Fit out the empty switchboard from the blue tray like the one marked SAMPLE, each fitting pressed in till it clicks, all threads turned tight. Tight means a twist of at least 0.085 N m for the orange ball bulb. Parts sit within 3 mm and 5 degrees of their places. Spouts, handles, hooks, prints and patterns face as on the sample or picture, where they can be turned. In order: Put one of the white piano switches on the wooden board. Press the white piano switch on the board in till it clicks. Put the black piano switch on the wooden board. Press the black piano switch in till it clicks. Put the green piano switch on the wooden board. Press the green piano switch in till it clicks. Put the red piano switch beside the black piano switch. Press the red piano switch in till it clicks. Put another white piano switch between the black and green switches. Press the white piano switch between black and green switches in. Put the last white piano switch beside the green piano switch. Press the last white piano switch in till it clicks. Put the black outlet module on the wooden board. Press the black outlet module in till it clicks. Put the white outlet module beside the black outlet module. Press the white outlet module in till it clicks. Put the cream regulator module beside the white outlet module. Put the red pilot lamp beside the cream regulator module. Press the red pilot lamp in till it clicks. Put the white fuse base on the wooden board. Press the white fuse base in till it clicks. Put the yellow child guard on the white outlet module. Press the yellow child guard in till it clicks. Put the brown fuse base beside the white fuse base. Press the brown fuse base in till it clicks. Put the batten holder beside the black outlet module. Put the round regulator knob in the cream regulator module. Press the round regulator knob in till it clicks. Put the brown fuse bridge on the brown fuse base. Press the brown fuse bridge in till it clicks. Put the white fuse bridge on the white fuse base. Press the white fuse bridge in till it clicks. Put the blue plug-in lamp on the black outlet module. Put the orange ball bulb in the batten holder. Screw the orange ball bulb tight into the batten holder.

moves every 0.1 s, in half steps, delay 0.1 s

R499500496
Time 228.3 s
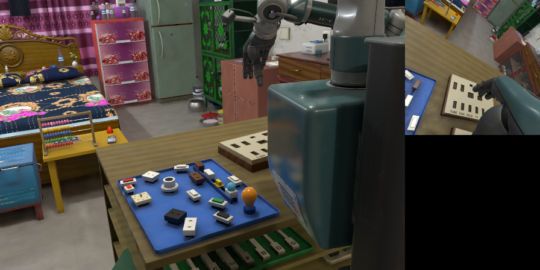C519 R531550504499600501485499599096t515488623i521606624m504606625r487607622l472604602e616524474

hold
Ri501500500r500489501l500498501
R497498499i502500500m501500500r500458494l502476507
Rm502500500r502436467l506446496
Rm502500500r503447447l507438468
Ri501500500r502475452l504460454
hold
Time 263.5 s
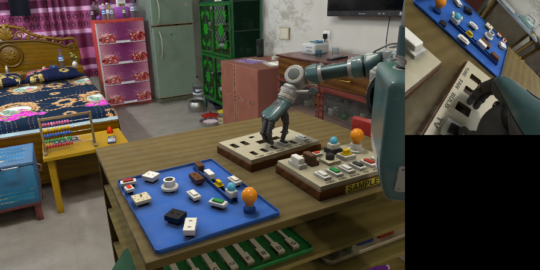C519 R557615554502600503411503454037t516520623i523573625m507573625r490540566l479539560e643550526

R492452484494496506500e516506490
R477442461496492508500e507504495
R461456433499488504500t500499500
R448474415501486502500t501499499
R438484405498486501500
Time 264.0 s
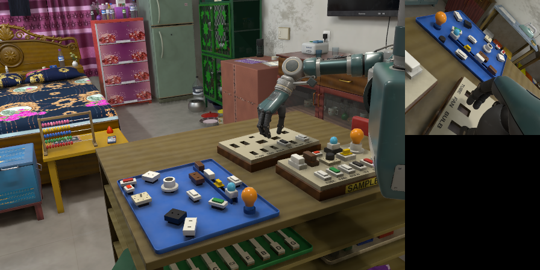C519 R552606546500600501414500448036t514521625i523573625m507573625r490540566l479539560e644551526

R435490402498486501500
R434494401500486500500
R434496401501486502500
R435500398499486503500
R436502400499486503500
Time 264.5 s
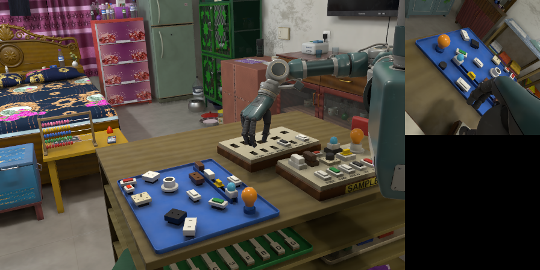C519 R535604521499600501421500438037t515521624i523573625m507573625r490540566l479539560e634551531

R436504400500486500500
R436506400500486500500
R436508400500486500500
R436510400499486503500e403502514
R437516402499486503500e396498508
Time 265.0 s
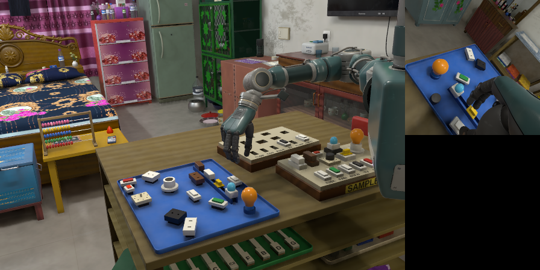C519 R518605497499600501430500429037t515521624i523573625m507573625r490540566l479539560e614552536

R437522402501486502500
R441530409500486500500
R448536417500486500500
R460540438501486502500
R477542459501486502500
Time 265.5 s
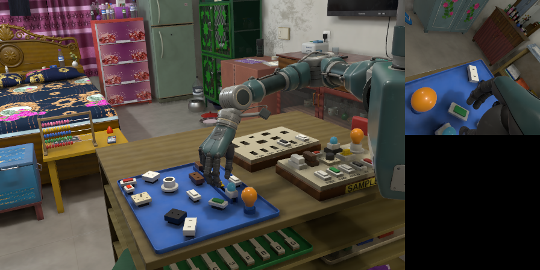C519 R503612474499600501439500421037t515521624i523573625m507573625r490540566l479539560e587554536

R489532481499490503500
R499520492498494501500
R501506497
hold
hold
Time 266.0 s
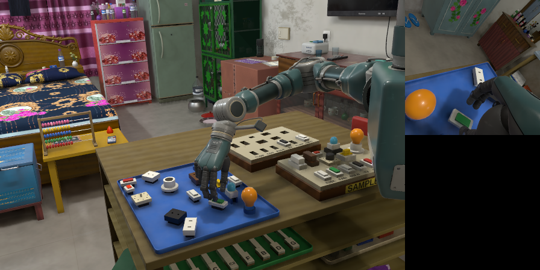C519 R501618471499600500444499417037t515521624i523573625m507573625r490540566l479539560e580557535

R499518498
R499536498503502501500
R499540498
R502528499502500499500t500502500i500497500m499497500
R502514499t500505500i500495500m499495500
Ri500495500m500495500
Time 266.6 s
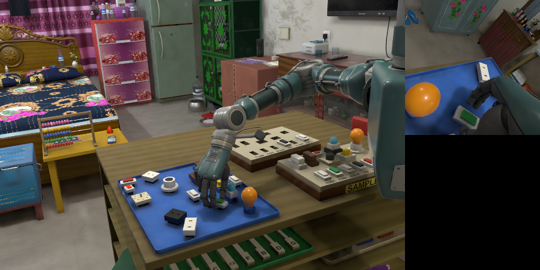C519 R500625471499600501444500417036t515521624i523572625m507572625r490540566l479539560e580560534

R501498497t500504500i500495500m500495500
Rt500504500i500495500m500495500
Ri500495500m500495500
Rt500504500i500495500m500495500
Rt499500500i500499500m500499500
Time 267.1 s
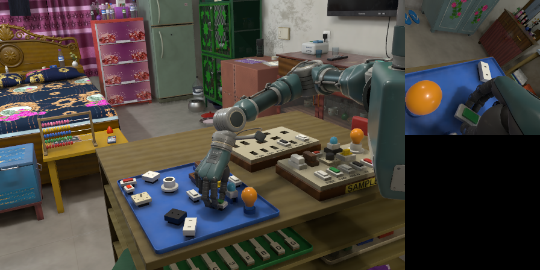C519 R500625471499600501444500417022t515527624i523564626m506565626r490540566l479539560e579560534

Rt500507498i500497499m500497498r500500499l500500499
R501498497t501514496i499494498m500495497r500500497l500500497
R501488497t502518494i499492497m500492496
R501472497t502517495r500500497e503482503
R504450505500504500500i499491497m499491497r500500497l501501498
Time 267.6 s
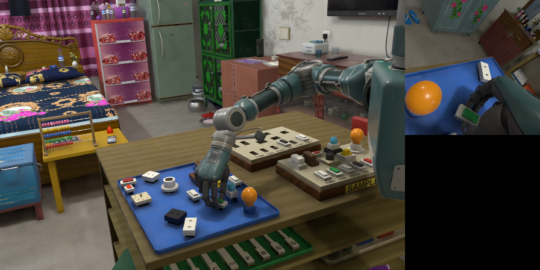C519 R500625471499600501444500417019t515529624i524563625m507563625r490540564l479539557e580560534

R513430519500508500500l501501498
R528426541500512500500r500500497l501501498
R542436568500514500500m500492497r499500497l500500498
R552454585500516500500
R558470594500516500500r500501497l500500498
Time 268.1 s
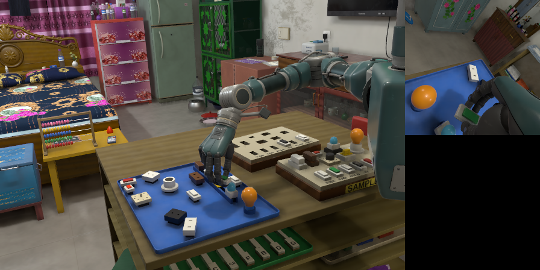C519 R505610479499600501438500421019t516529624i524563625m506563625r490540560l479540554e590553537

R558480596500514500500
R559488598499514498500
R559494598499516498500r499501499l500501499
R559500598499516498500
R559502598500516500500
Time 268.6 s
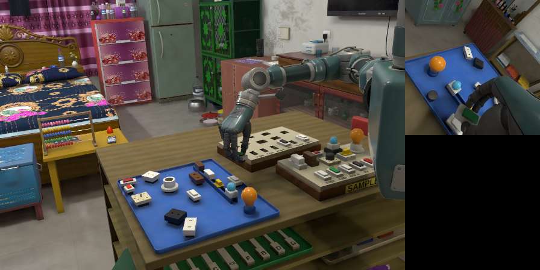C519 R519605501499600500429499430019t516529624i524563625m507563625r491541557l479540552e616552536

R559506598502514499500r500501499l500501499
R559508598502514499500
R559512598501516497500
R558516594499516498500
R552520585500516500500
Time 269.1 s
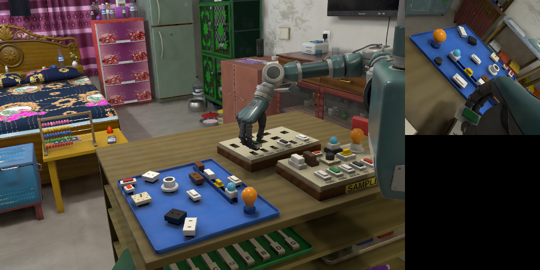C519 R535607529499600500419500441019t516529624i524563625m507563625r490542556l478542551e632550531

R542524568500516500500
R530526547502516499500
R516520526502512499500
R506512511
hold
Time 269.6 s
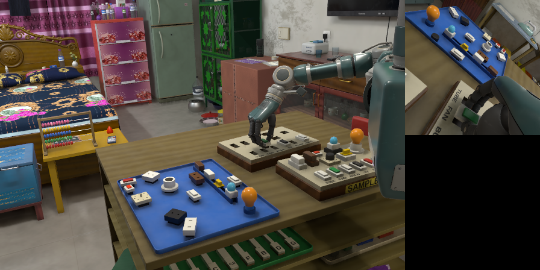C519 R544613545499600500412500452019t516529624i524563625m507563625r490542556l478542551e638549529

hold
hold
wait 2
R501506497
R503510497
R503514497
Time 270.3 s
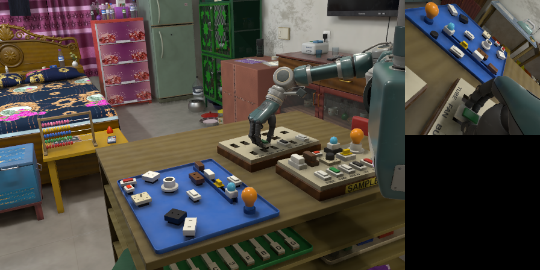C519 R544614546500600500412500453019t516529624i524563625m507563625r490542556l478542551e638549529

R501512497500502500500
R501514497
R501514497
R501510497
hold
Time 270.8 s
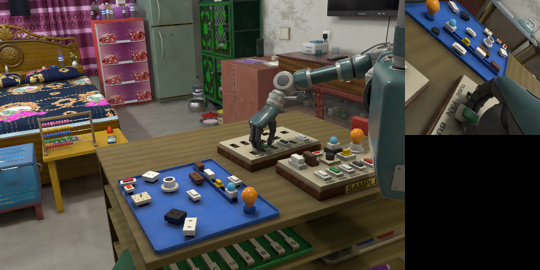C519 R545618546500600500412500453019t516529624i524563625m507563625r490542556l478542551e637549529

hold
R501498497t501508498i499496499m500496499
R501496497t501500500i500499500m500499500
Rt500499500i500501500m500501500
Rt500499500i500502500m500502500
R501496497t500499500i500502500m500502500
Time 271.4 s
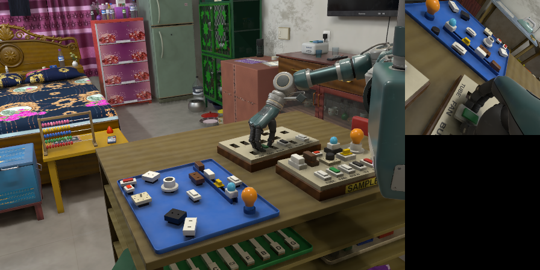C519 R545618546500600500412500453022t516526624i524564625m507564626r490542556l478542551e637549529

R501492497t500498500i500503500m500503500
R499484498t500493500i500507500m500508500r500500503l500499503
R496476495t499494500i500507500r500499504
R481476490t499496500r500497504l501498506
R469484486r500500504l500499503
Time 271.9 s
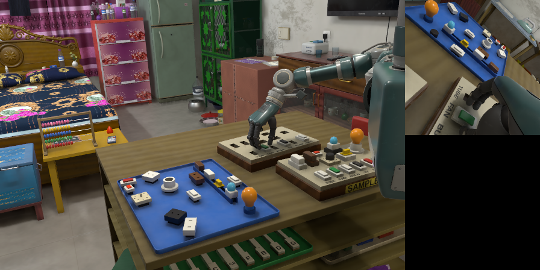C519 R544614545500600500412500453036t515521624i524571625m507572626r490542559l478541554e638549529

R467494486r500500504l500500503
R475502490501500502500r500500504l500500502
R489514493r500500502
R499526496r500500502
R504538499t500502500m499500500r500500502l501500501
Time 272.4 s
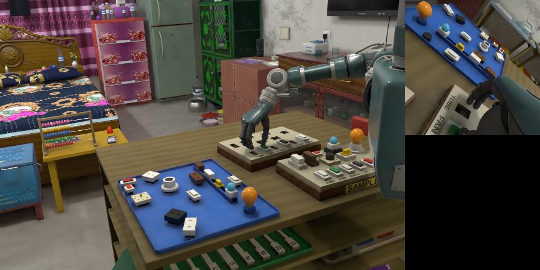C519 R538614543499600501412499453039t515519624i524573625m507573626r490541564l478540558e634550531

R504548499
R504548499
R504548499t501503502l500499501
hold
hold
